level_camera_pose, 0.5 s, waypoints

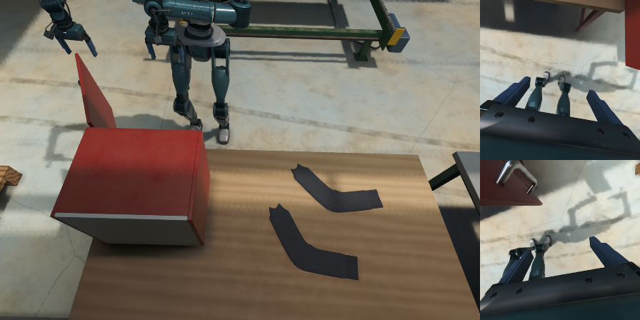R -686 738 971, 0 100 0, -99 0 12, 110. L -283 693 885, 0 100 -1, -99 0 13, 110. Base. Camera 1819, 2 87 50, 100 -2 0
R329685493500600500401500512110 L429673471500600499401500513110 B500500500

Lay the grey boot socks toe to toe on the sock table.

R372670504501599489401500490110 L460667485489595471406499533110
